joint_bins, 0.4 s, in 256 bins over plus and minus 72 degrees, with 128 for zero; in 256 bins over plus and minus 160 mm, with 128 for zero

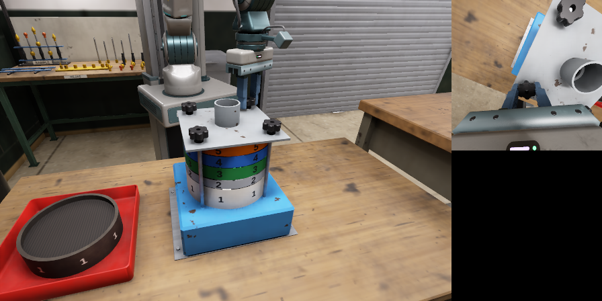R joints 20 18 20 114 -8 49 -7, 495 -23 270, 0 0 -100, 20 -98 0, 33. Torso joints 546. Base. Camera 942 -386 461, -72 48 -50, 55 83 1

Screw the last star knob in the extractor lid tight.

113 127 110 128 135 127 210 53 128 128 128 128
